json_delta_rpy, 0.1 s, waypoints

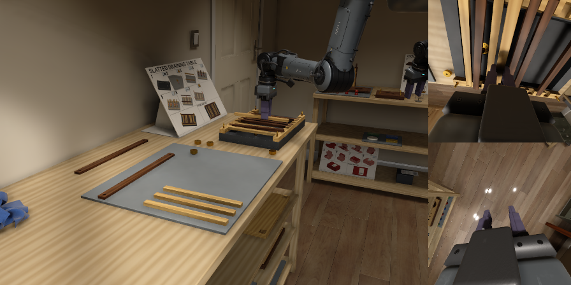R 409 -378 144, 29 -20 -93, -11 -98 18, 40. L 459 295 91, 0 0 -100, 69 -73 0, 16. Base. Camera -825 956 469, 89 -31 -32, -33 -94 0

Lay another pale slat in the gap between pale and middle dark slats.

{"right": {"position": {"x": -1.0, "y": 0.5, "z": -0.6}, "rotation": {"roll": 0.1, "pitch": 0.1, "yaw": 0.0}}, "left": {"position": {"x": 6.3, "y": -6.4, "z": -16.0}, "rotation": {"roll": -0.1, "pitch": -0.2, "yaw": -0.1}, "grip": 0.13}, "base": {"forward": 0.0, "left": 0.5, "turn_left": 0.0}}
